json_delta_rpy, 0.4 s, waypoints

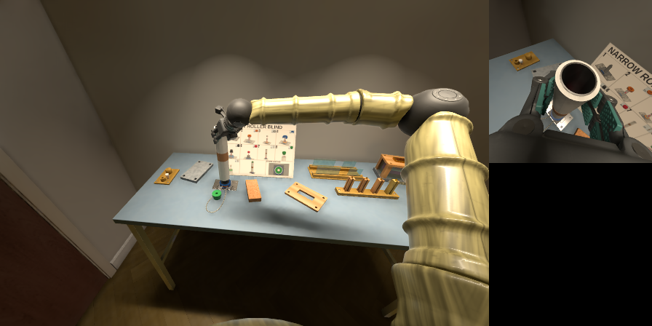R 818 -44 301, 72 25 -65, 33 -94 0, 53. Head -11 34. Camera 138 -18 609, 81 -16 -56, -19 -98 0

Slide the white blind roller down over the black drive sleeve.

{"arm": {"position": {"x": 0.3, "y": 0.2, "z": -19.3}, "rotation": {"roll": 0.0, "pitch": -0.1, "yaw": 0.0}, "grip": 0.39}}
